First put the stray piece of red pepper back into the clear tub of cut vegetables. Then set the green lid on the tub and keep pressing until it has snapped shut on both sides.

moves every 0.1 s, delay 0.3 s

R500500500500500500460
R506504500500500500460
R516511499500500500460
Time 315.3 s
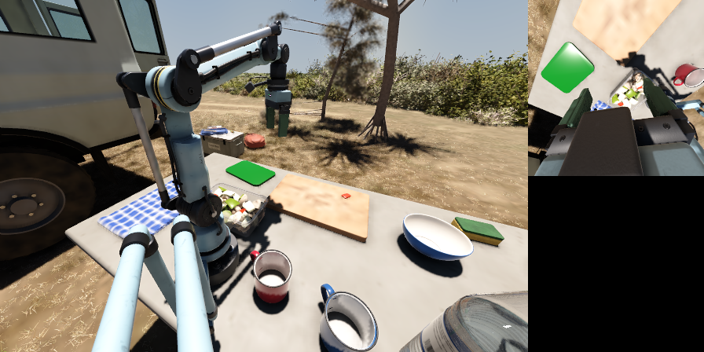C531 R509547404500600500535500406094

R529520498
R539526498500500500460
R545529498500500500469
R546530498
R546531498
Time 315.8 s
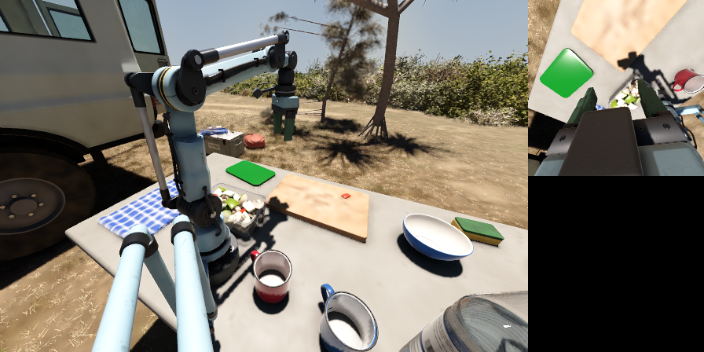C531 R519554403500600500535500406061

R546531498
R546531497
R546530497
R546531498
R546530498
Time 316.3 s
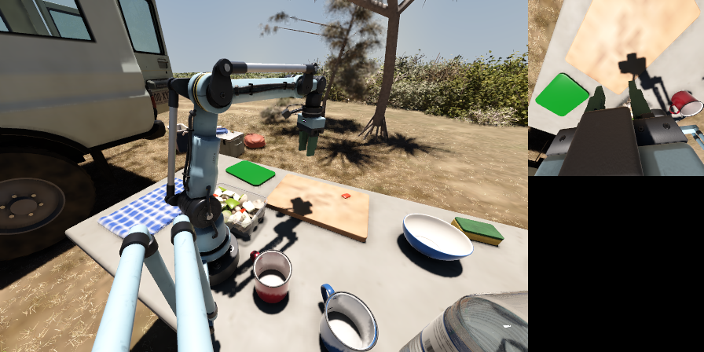C531 R542569402499600500535500406044

R546530498
R546531497
R546531498
R546531498
R544533498
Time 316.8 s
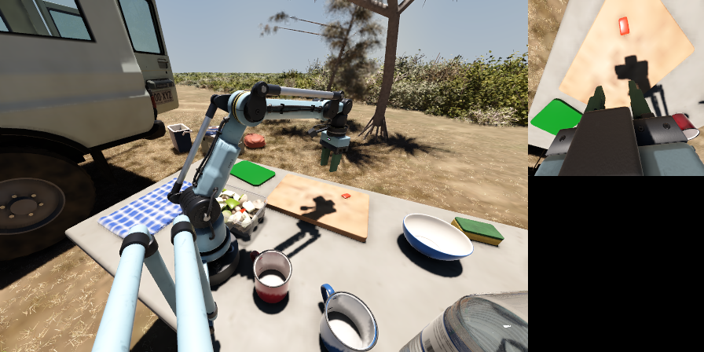C531 R565585401499600500535500406044

R539536498
R527535498
R514532500
R504522500
R500510500
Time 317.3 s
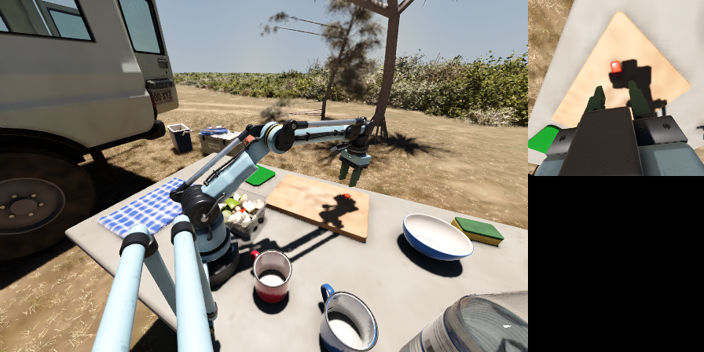C531 R585602400499600500535500406044

hold
hold
R500501500500500500497
R500509501500500500496
R499516501
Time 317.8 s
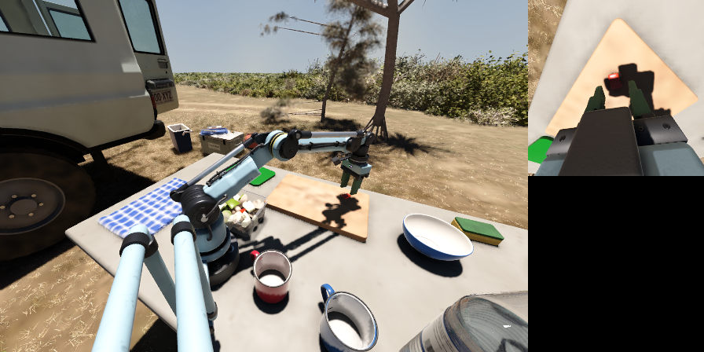C531 R585607400500600500535500406044

R498520501500499500500
R499519500
R499512500500499500497
R500505500
R500500500500500500497
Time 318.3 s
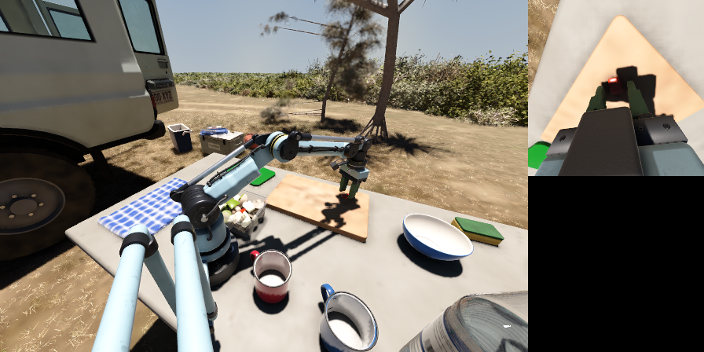C531 R585614400500600500536500407040

hold
R500500500500500500497
hold
R500500500500500500497
hold
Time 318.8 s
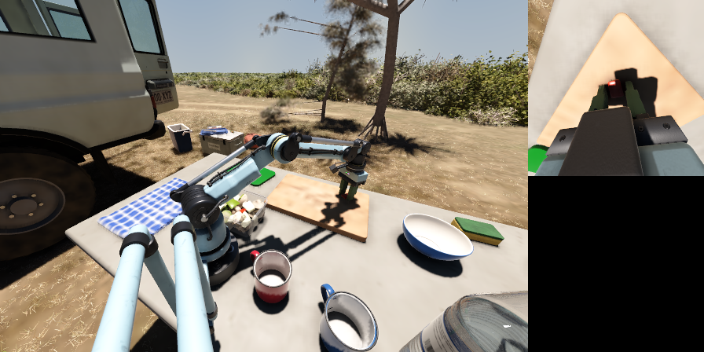C531 R585616400500600500536500407031

R500500500500500500497
hold
R500500500500500500497
hold
hold
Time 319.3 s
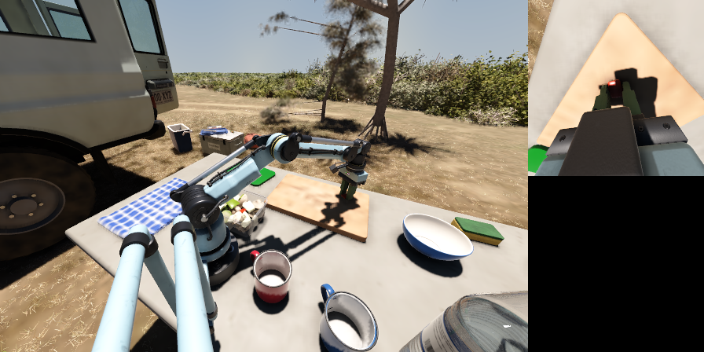C531 R585616400500600500536500407025

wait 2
R492489499500498500500
R484476497500496500500
R475463495500494500500
R469458494500493500500
R460460493500492500500
R454468491500492501500
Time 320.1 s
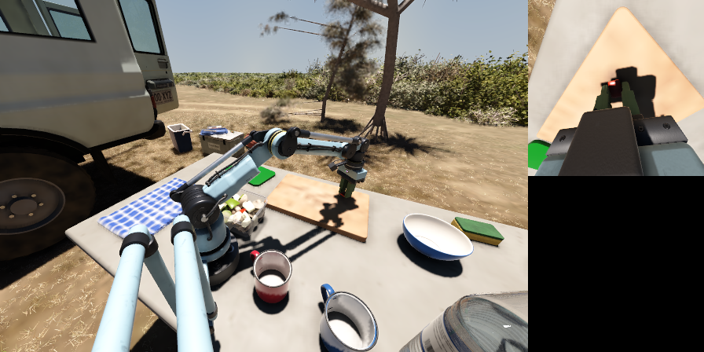C531 R581610399500600500539500408023

R448481489500492501500
R444491489500492501500
R442498489499492500500
R443499489499492500500
R442500488500492500500
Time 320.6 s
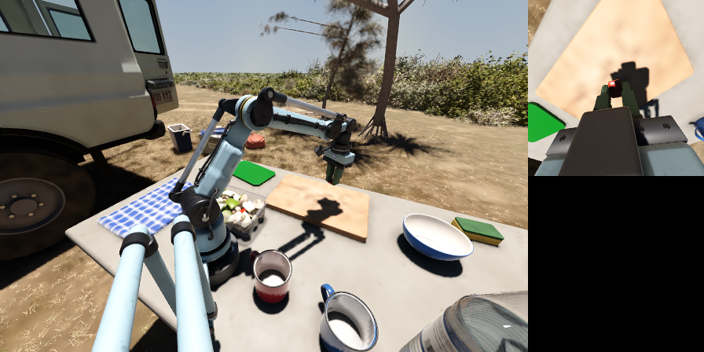C531 R559594395500600501551500414023

R442500488500492501500
R441500489500492501500
R441500489499492501500
R442500489500492501500
R443500489500493501500
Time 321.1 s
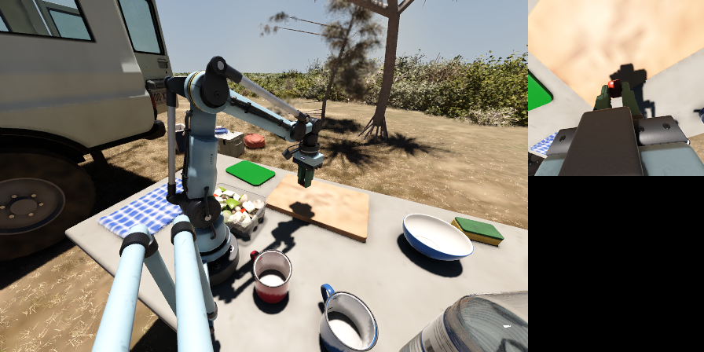C531 R530594389501600500563500422023

R442500489500493501500
R442500489500492501500
R442500489500492501500
R442500489500492500500
R442500489500493500500
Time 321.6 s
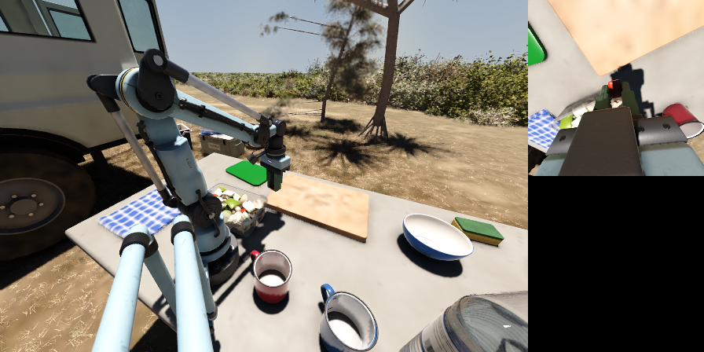C531 R504594384500600500571500430023

R446501489500493501500
R457506492499494501500
R469513494499496501500
R484519498
R494521499500500501512
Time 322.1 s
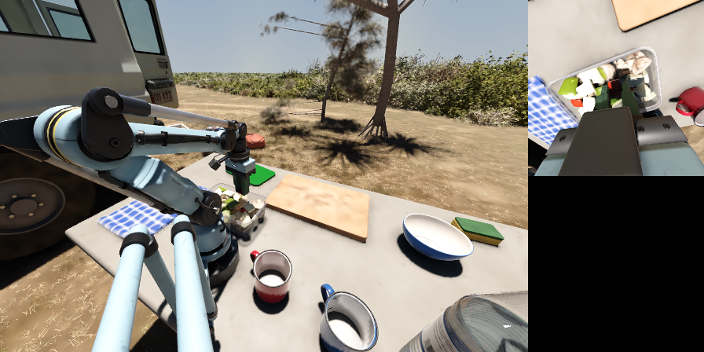C531 R474595378501600500581500441023

R499514501
hold
hold
hold
R500500500
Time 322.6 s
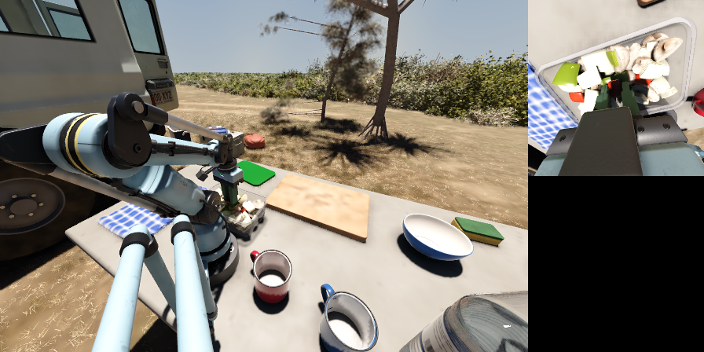C531 R468603377500600500582500443026

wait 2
R500487502501499500500
R501476507501498500540
R503475524502495500540
R506482542503492499540
R507491554504489499540
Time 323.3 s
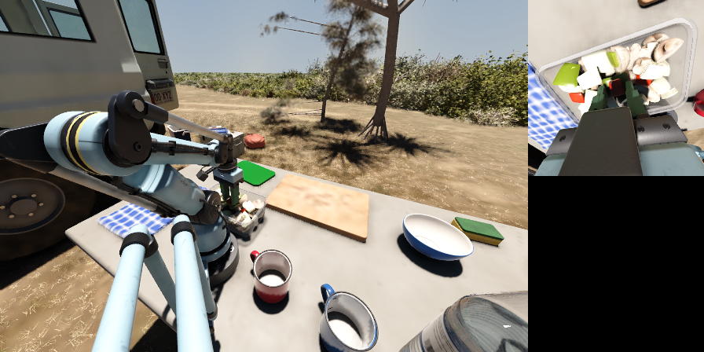C531 R468599377500600500583500444035

R508497558504488498540
R508503558504488498527
R508506558504488499500
R508510557505489499500
R508512556505489499500
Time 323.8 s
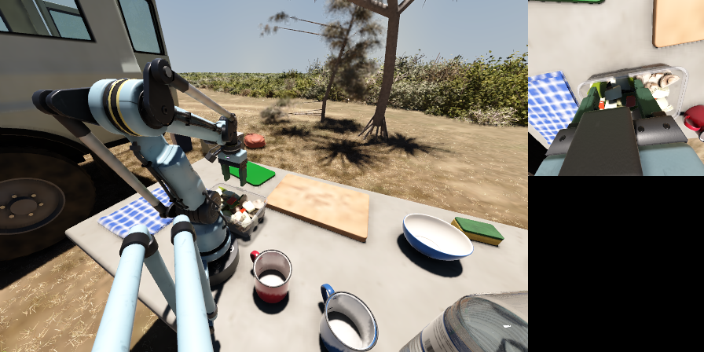C531 R471593397501600505590501456072

R508516556505489498500
R508519555504489499500
R507521554504489499500
R507522553504489499500
R507522553505489498500
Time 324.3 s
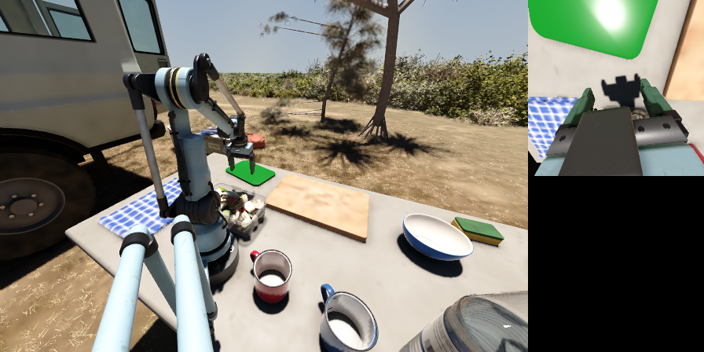C531 R475599428502599512597501476085

R507522551504490499500
R506518542503491499500
R505513532503494499500
R503507517502497499500
R501503506501499500500
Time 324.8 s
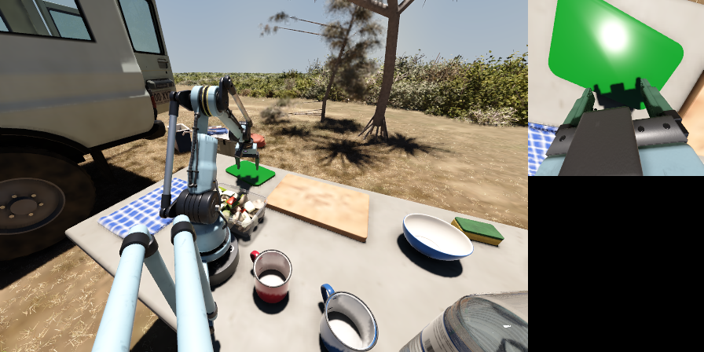C531 R478610454500598518600501494085

hold
hold
R499505500
R499510500
R499514500
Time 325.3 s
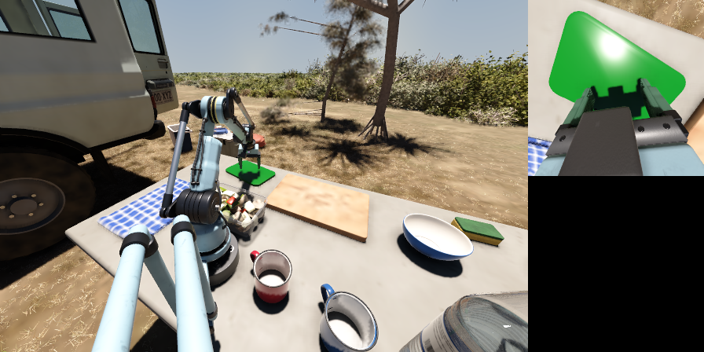C531 R479613460500598520600500499085

R499513499
R499508499
R500503501500499500500
R499502510500498500500
R498502520500496500500
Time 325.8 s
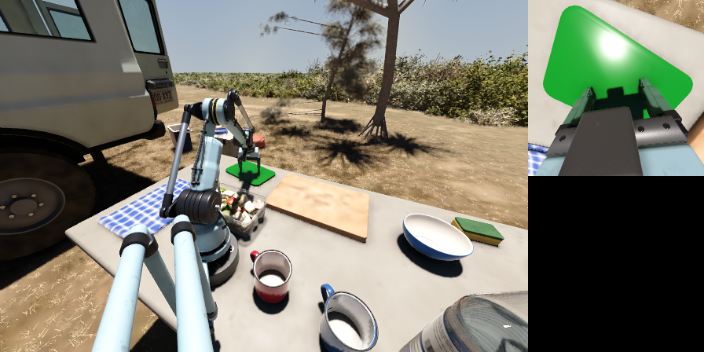C531 R479618460500598521600500499085

R497502527500494500500
R497502529500493500500
R496502531501493500500
R496502531501493500500
R496502531501493500500
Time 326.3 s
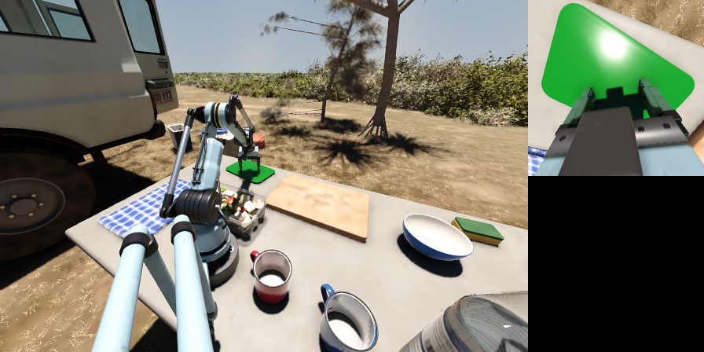C531 R478618467499598520600500504085

R497502530501494500500
R497502528501494500500
R498502524501495500500
R498502516
hold
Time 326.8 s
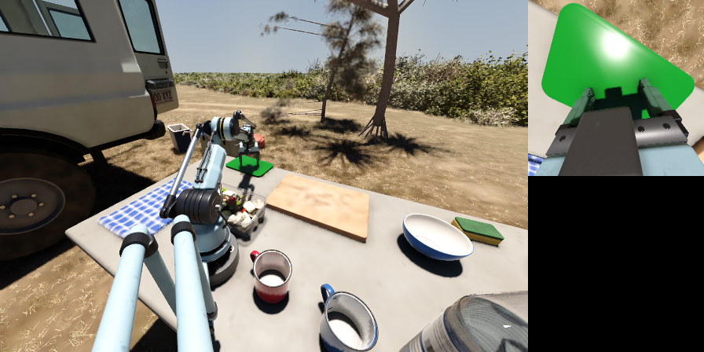C531 R477618482497598520599500515085

hold
hold
R502490499501500501509
R504478499502502503500
R509476501504505508500
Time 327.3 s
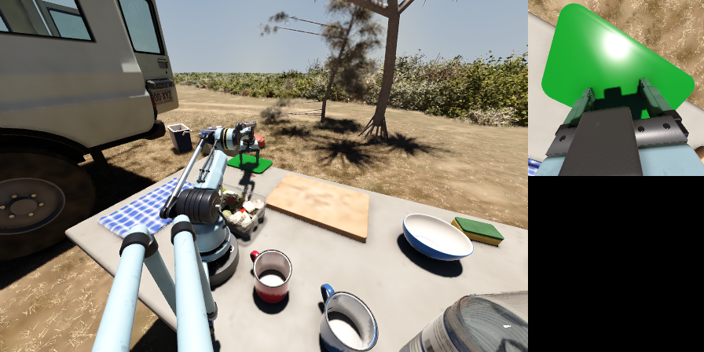C531 R476618487496598520598500519085

R513481504507509513500
R515487506508510516500
R515490506509511516500
R516491506509511516500
R516492506509510516500
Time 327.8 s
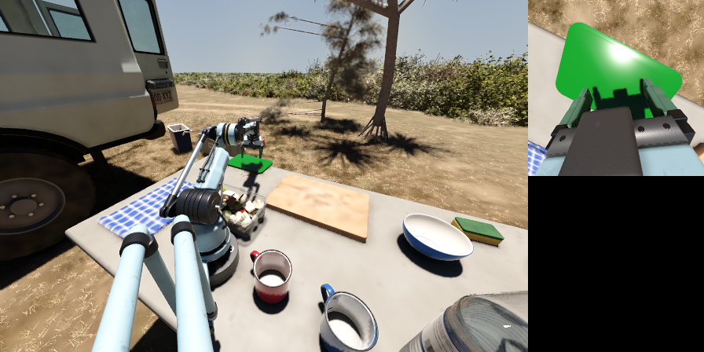C531 R481609488484594529599514510094

R516493507508510516500
R516493507508510515500
R516494507508511516500
R516495506509511516500
R517496506509511516500
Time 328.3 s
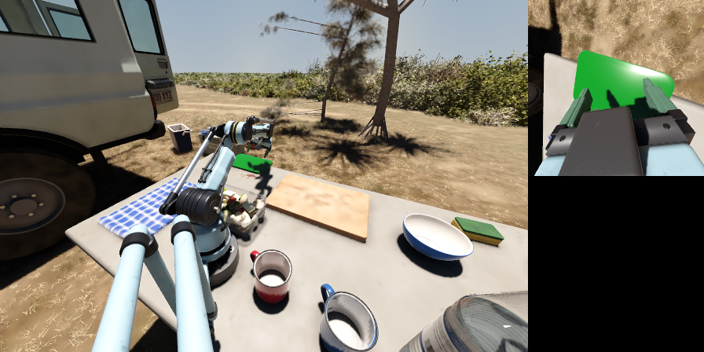C531 R488605491466582547592540496094

R517496506508510515500
R518497507508510516500
R517498507508510516500
R518499506509511516500
R518500506509510515500
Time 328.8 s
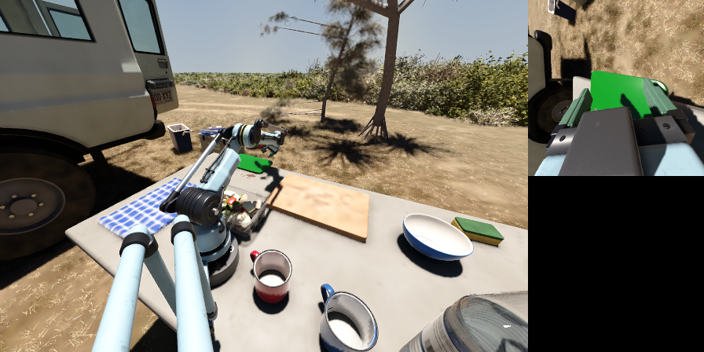C531 R497603494456563564575565488094

R519501506508510515500
R518503506508510515500
R515509505507509514500
R511517503506506511500
R505523501
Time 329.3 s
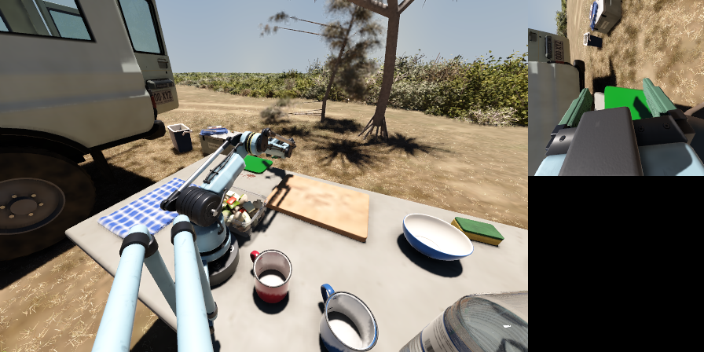C531 R506603497455540580553584487094

R500525499501500502500
R497518499
hold
R500501500500500500500
hold
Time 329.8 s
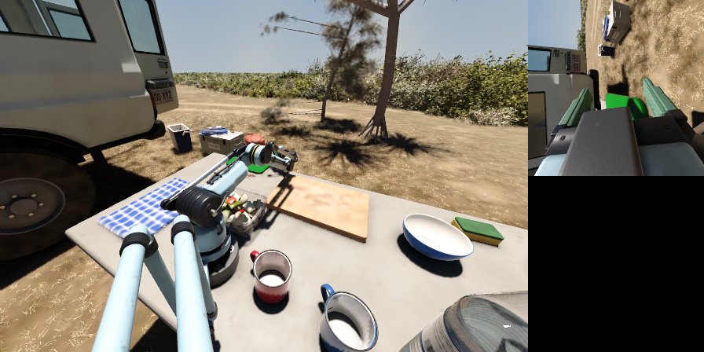C531 R508613498456531584543590490094

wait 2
R497500499500498500500
R494500497500496500500
R492500497500495499500
R492501497500496499500
R492501497500496499500
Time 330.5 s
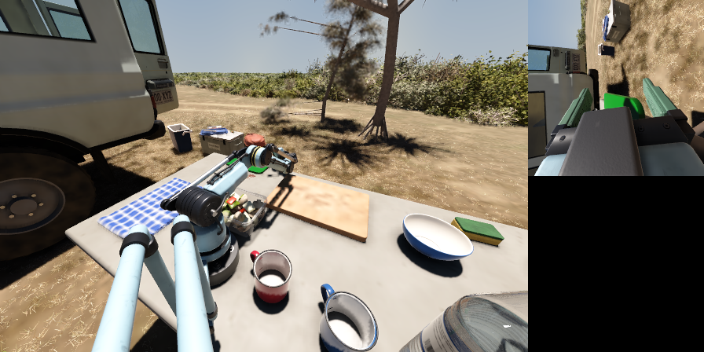C531 R508613498454531583543590490094

R493501497500496500500
R495500498
R498499499
R500496500500500501500
R502493500500500502500
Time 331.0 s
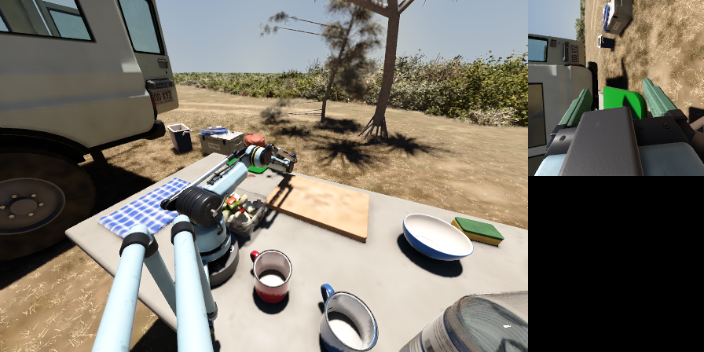C531 R504613496449531580545589494094

R502491500501501505500
R503490500502502507500
R502490500502502507500
R503490500502502507500
R502490500501502507500
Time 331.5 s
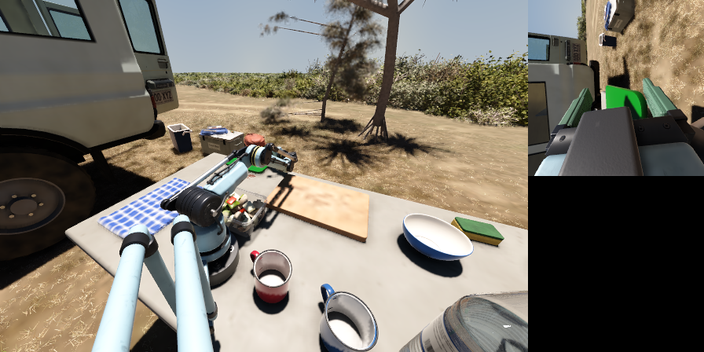C531 R504611496448530580542591494094

R503490500501502508500
R502490500502501507500
R502491499502501507500
R501494499
R501497500
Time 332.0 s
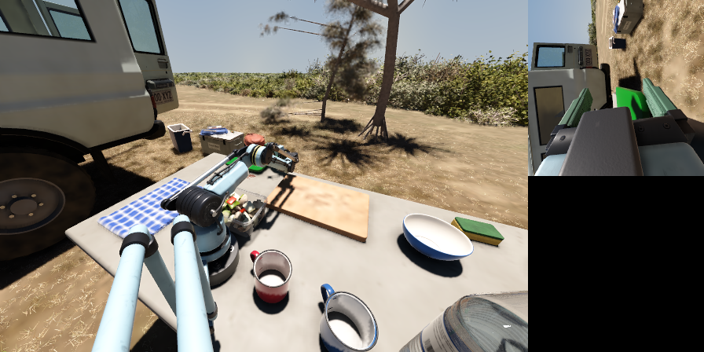C531 R506606496447520583529596495094

hold
hold
hold
R499504500500500497500
R498508500499499495500
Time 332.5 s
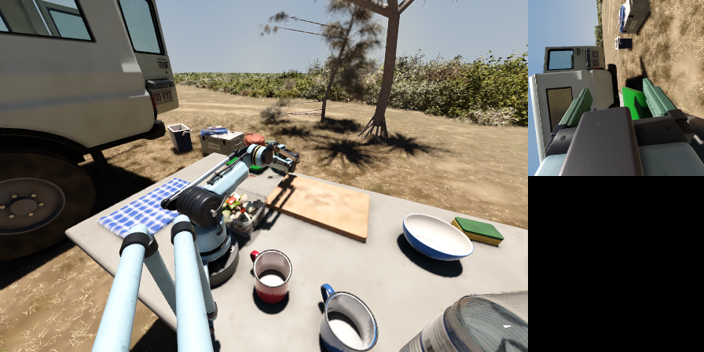C531 R506603496447516583524597496094

R497510500498498493500
R497510500498498493500
R497510500498499493500
R498510500499499494500
R498510500499498494500
R498510500499498494500
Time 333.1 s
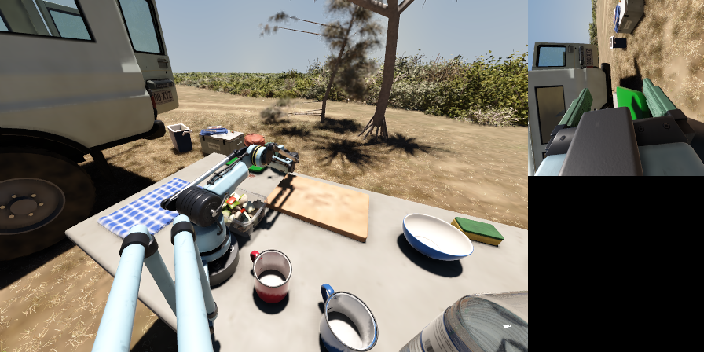C531 R505607496447523582533594495094

R497509500498498494500
R498509501498499494500
R505506504499503496500
R511499506500507498500
R511483505500507500500
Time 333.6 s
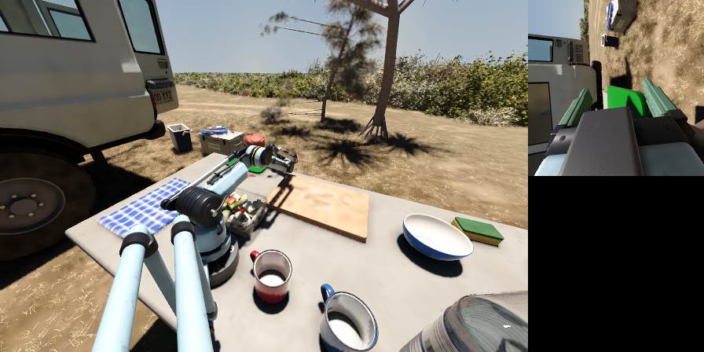C531 R504612496448529580542591494094

R506469501500503499460
R499469491499497493460
R494478480498491487460
R490487473498488484500
R489491471498487484500
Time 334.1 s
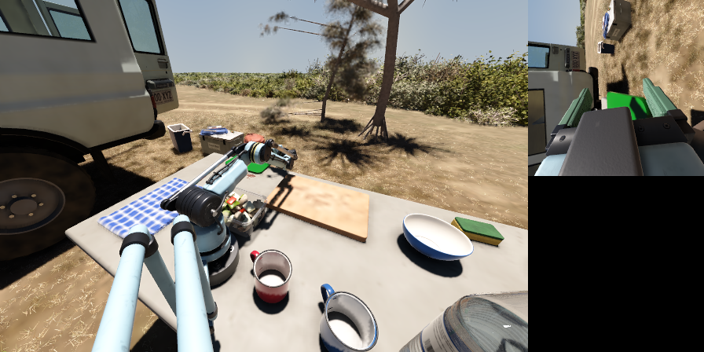C531 R507605497454532583546588491094

R489494470498487484460
R489495469497486484460
R490495468497486485464
R490495467497486485500
R491495466498486485500
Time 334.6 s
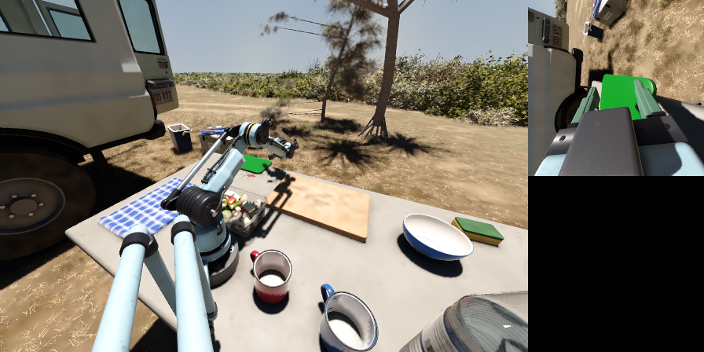C531 R502600484450548572569572499054

R490496465497486484500
R491496465497486485500
R491496464497485485500
R492497463497485486500
R492497462497485486500
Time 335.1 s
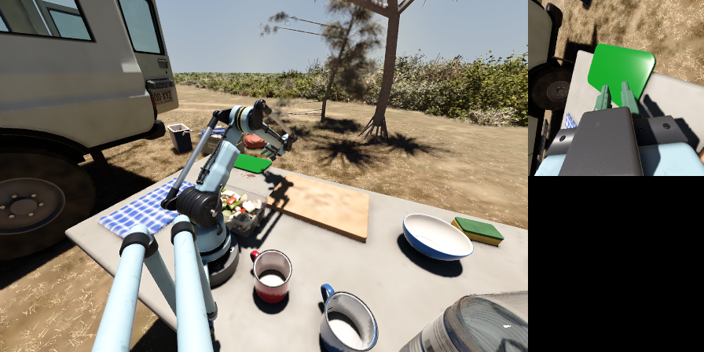C531 R498597467450565557584552515022

R491498462496485486500
R492498461496485486500
R493498460496485486500
R493498458496485486500
R493499458496485486500
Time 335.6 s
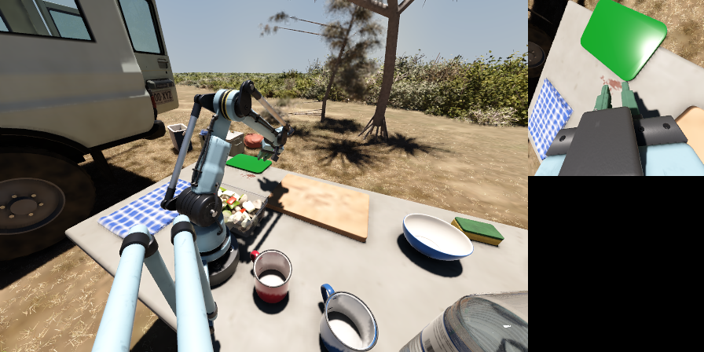C531 R493596448455580541588532535022

R493500458496484486500
R494500458495484487500
R495500457495484487500
R495500457495485487500
R495501456495485487500
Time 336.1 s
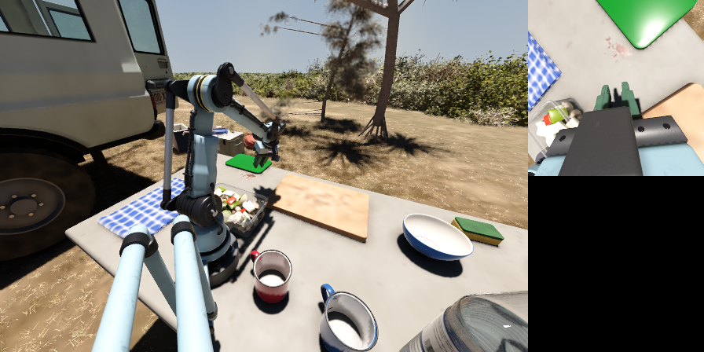C531 R490595427467591525581513557022

R496501456494484488500
R497502456494484488500
R497502456494484488500
R496502457494485488500
R497502464495487490500
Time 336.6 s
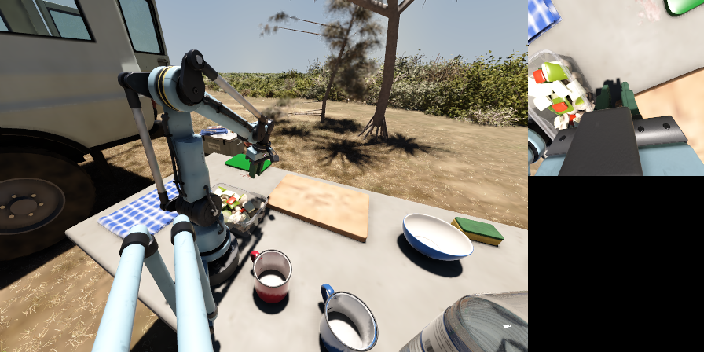C531 R488595405483598510565503576022

R498502473496491492500
R499501485497495496500
hold
hold
R500500500500500500500
